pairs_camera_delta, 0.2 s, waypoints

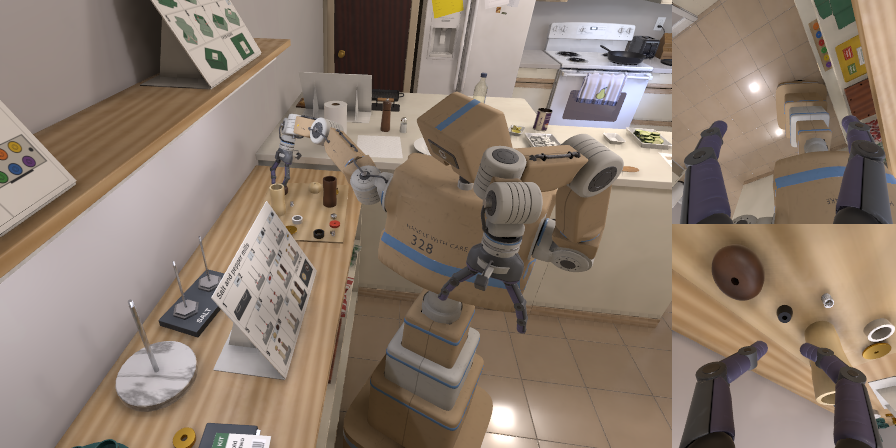R -242 -169 1682, -28 91 31, 66 41 -62, 36, tips 0 -27 146, 0 26 146. L 274 162 765, 0 83 56, -84 -31 45, 126, tips 0 75 146, 0 -74 147. Base. Camera 902, 1 -83 -56

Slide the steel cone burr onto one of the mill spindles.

R: position x=-1 y=+22 z=+15 rotation rx=+0.7 ry=+0.7 rz=+0.1 grip=+1 thumb thumb_x=+0 thumb_y=-1 thumb_z=+0 index index_x=+0 index_y=+0 index_z=+0 | L: position x=+0 y=+0 z=+0 rotation rx=-0.1 ry=+0.0 rz=+0.0 | base forward=+0 left=+0 turn_left=+0.0
